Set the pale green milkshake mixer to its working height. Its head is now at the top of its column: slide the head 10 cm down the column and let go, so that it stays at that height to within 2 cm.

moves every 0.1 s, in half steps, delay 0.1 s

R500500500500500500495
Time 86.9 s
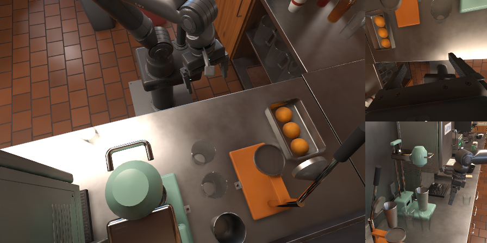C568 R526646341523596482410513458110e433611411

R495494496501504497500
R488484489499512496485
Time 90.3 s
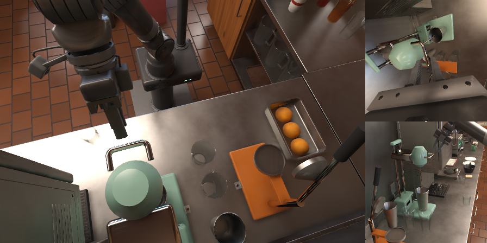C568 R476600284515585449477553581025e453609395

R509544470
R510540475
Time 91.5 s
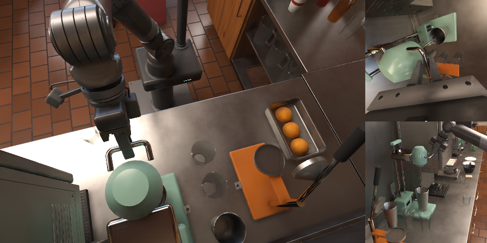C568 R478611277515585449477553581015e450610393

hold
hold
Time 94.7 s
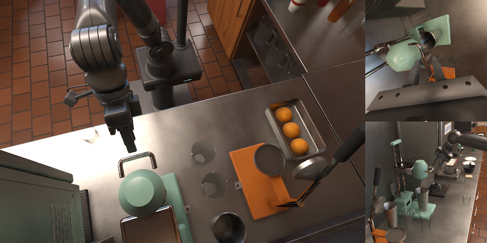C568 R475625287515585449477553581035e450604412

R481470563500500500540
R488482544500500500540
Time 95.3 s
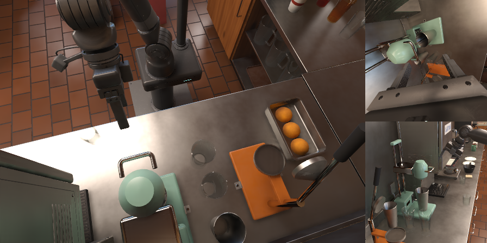C568 R471619301515585449477553582087e448603424

hold
hold
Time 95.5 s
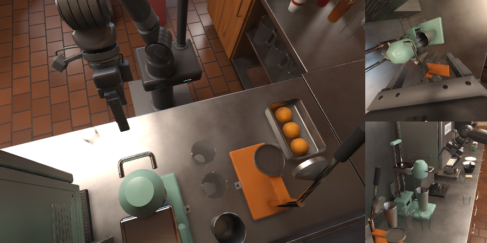C568 R471619301515585449476553581105e448604424

hold
hold
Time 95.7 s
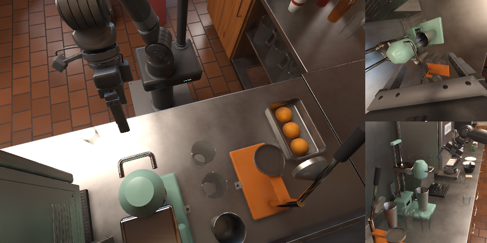C568 R471619301515585449476553581110e448604424

hold
hold
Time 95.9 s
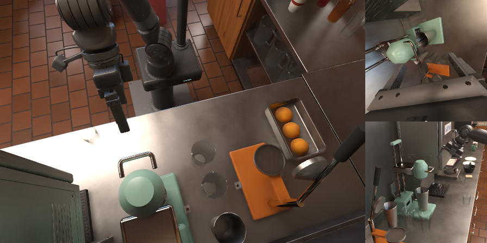C568 R471619301515585449476553581110e448604424

hold
hold
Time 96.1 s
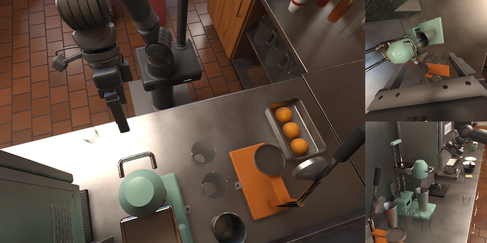C568 R471619301515585449476553581110e448604424

hold
hold
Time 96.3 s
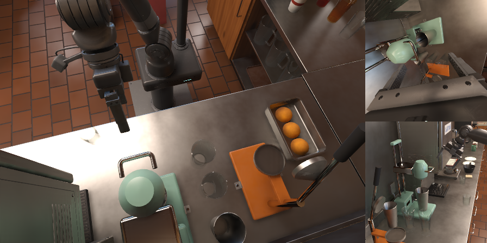C568 R471619301515585449476553581110e448604424

done
